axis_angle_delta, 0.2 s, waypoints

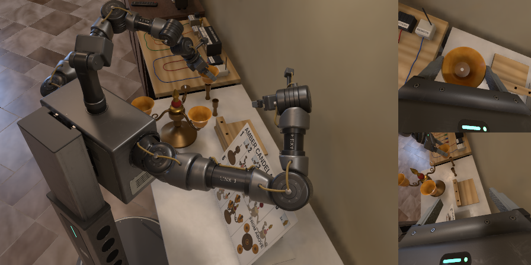R 480 -374 378, 45 59 -67, 79 -61 0, 110. L 663 40 201, 53 -27 -80, -45 -89 0, 93. Base. Camera -403 -797 1215, 53 45 -72, 64 -77 -1

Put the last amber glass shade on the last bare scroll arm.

right position: 0.0 0.0 0.0; rotation: -0.61 -0.36 -0.71 0.1
left position: -4.4 1.5 2.9; rotation: 0.06 0.06 -1.00 6.0; gripper: 8.8
base: 0.0 0.0 0.0
